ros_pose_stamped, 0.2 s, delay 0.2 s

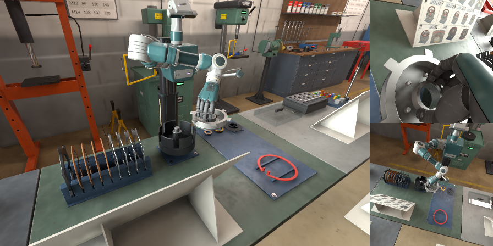R 577 -113 172, 1 0 -100, 63 -78 0, 46, tips 16 17 124, 21 77 126, 3 77 126, -12 69 121, -28 84 110. Base. Camera 1120 -559 524, -75 44 -49, 50 87 2
pose: {position: {x: 0.5767, y: -0.1128, z: 0.1717}, orientation: {x: 0.943, y: 0.332, z: 0.003, w: 0.000}}
gripper: {position: 0.0456}
thumb: {thumb_x: 0.0155, thumb_y: 0.0165, thumb_z: 0.1244}
index: {index_x: 0.0210, index_y: 0.0768, index_z: 0.1256}
middle: {middle_x: 0.0033, middle_y: 0.0775, middle_z: 0.1259}
ring: {ring_x: -0.0122, ring_y: 0.0689, ring_z: 0.1206}
little: {little_x: -0.0276, little_y: 0.0837, little_z: 0.1098}
base: {forward: 0.0000, left: 0.0000, turn_left: 0.000}

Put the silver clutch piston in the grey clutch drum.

pose: {position: {x: 0.5376, y: -0.2112, z: 0.1750}, orientation: {x: 0.954, y: 0.298, z: 0.000, w: 0.000}}
gripper: {position: 0.0311}
thumb: {thumb_x: 0.0196, thumb_y: 0.0620, thumb_z: 0.1073}
index: {index_x: 0.0201, index_y: 0.0485, index_z: 0.1176}
middle: {middle_x: 0.0049, middle_y: 0.0611, middle_z: 0.1212}
ring: {ring_x: -0.0119, ring_y: 0.0672, ring_z: 0.1200}
little: {little_x: -0.0276, little_y: 0.0838, little_z: 0.1097}
